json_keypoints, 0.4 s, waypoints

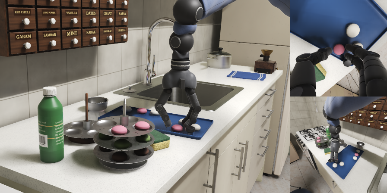R 474 -456 949, -1 0 -100, -98 -20 1, 38, tips 0 -31 176, 15 29 178, -15 30 178. Camera 501 608 1307, 7 -96 -25, -100 -9 4
{"arm": {"points": [475.0, -456.0, 1069.4, 502.1, -450.7, 949.1, 445.2, -462.0, 949.7], "thumb": [0.0, -31.0, 175.9], "index": [15.2, 29.3, 177.7], "middle": [-15.2, 29.7, 177.6]}}

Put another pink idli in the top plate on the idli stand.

{"arm": {"points": [474.2, -455.9, 1056.0, 502.4, -450.2, 935.8, 444.1, -461.9, 936.3], "thumb": [0.0, -32.0, 176.9], "index": [15.2, 30.3, 178.7], "middle": [-15.2, 29.7, 178.6]}}
